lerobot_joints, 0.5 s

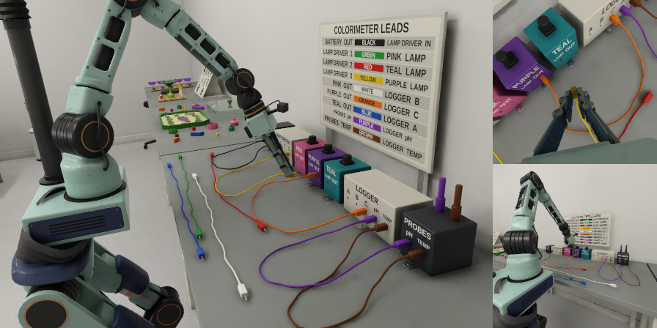R joints -36 26 -33 117 -3 20 40, 551 4 876, 38 -20 -90, -48 -88 0, 13. Torso joints 282. Base. Camera 161 -967 1266, 25 91 -33, 95 -29 -7
{"j1.pos": -36.2, "j2.pos": 26.2, "j3.pos": -33.0, "j4.pos": 117.5, "j5.pos": -3.1, "j6.pos": 19.6, "j7.pos": 39.7, "grip.pos": 9, "t1.pos": 282.4, "forward.pos": 0.0, "left.pos": 0.0, "turn_left.pos": 0.0}

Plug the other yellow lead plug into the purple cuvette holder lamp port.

{"j1.pos": -24.2, "j2.pos": 28.7, "j3.pos": -16.6, "j4.pos": 110.0, "j5.pos": -1.2, "j6.pos": 18.6, "j7.pos": 21.7, "grip.pos": 0, "t1.pos": 282.4, "forward.pos": 0.1, "left.pos": 0.0, "turn_left.pos": 0.0}
